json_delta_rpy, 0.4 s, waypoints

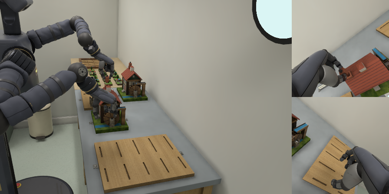R 382 -410 1038, 0 0 -100, 100 -8 0, 39, tips 15 9 124, 15 84 126, 6 44 74, -10 40 66, -21 39 59. L 473 -73 1091, 0 0 -100, -100 9 -1, 5, tips 16 -33 125, 16 -62 126, 7 -44 67, -10 -41 60, -22 -40 54. Base. Camera 163 -1264 1499, 39 84 -39, 92 -39 6

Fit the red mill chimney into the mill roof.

{"right": {"position": {"x": -0.3, "y": 0.9, "z": -5.2}, "rotation": {"roll": -0.2, "pitch": 0.1, "yaw": 0.0}, "thumb": {"thumb_x": 0.0, "thumb_y": -0.6, "thumb_z": -0.2}, "index": {"index_x": 0.0, "index_y": 0.2, "index_z": 0.0}, "middle": {"middle_x": 0.0, "middle_y": 0.1, "middle_z": -0.3}, "ring": {"ring_x": 0.0, "ring_y": -0.1, "ring_z": 0.0}, "little": {"little_x": 0.6, "little_y": 0.0, "little_z": -0.5}}, "left": {"position": {"x": 0.3, "y": 0.7, "z": -6.1}, "rotation": {"roll": -0.2, "pitch": 0.0, "yaw": 0.0}, "grip": 0.00, "thumb": {"thumb_x": 0.6, "thumb_y": -5.2, "thumb_z": -1.3}, "index": {"index_x": 0.7, "index_y": 5.2, "index_z": -1.4}, "middle": {"middle_x": -0.1, "middle_y": -0.2, "middle_z": -0.4}, "ring": {"ring_x": -0.1, "ring_y": 0.0, "ring_z": 0.1}, "little": {"little_x": 0.2, "little_y": 0.0, "little_z": 0.1}}, "base": {"forward": 0.1, "left": 0.0, "turn_left": 0.0}}
